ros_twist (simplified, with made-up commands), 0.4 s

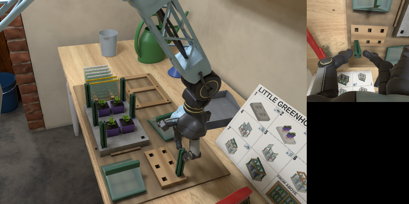R 699 -111 154, -1 7 -100, -2 100 7, 28, tips 0 -27 176, 30 124 157, 0 25 178, -30 125 157. Base. Camera 339 -653 787, 33 75 -57, 93 -36 6

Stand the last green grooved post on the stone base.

twist: {linear: {x: 0.000, y: 0.000, z: 0.000}, angular: {x: 0.00, y: 0.00, z: 0.00}}
gripper: {position: 0.022}
thumb: {thumb_x: 0.000, thumb_y: 0.012, thumb_z: 0.000}
index: {index_x: 0.000, index_y: 0.000, index_z: 0.000}
middle: {middle_x: 0.000, middle_y: -0.010, middle_z: 0.000}
ring: {ring_x: 0.000, ring_y: 0.000, ring_z: 0.000}
cmd_vel: {linear: {x: 0.000, y: 0.000}, angular: {z: 0.000}}
